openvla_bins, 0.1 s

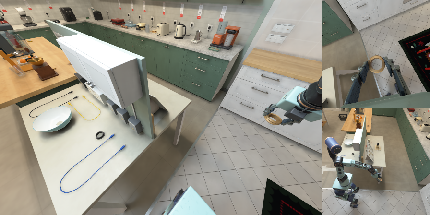R 502 40 468, 36 34 87, 67 55 -49, 55. Base. Head 48 47. Camera 670, 0 -68 -73

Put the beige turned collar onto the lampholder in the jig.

128 128 128 128 128 128 86 148 132 133 128 128
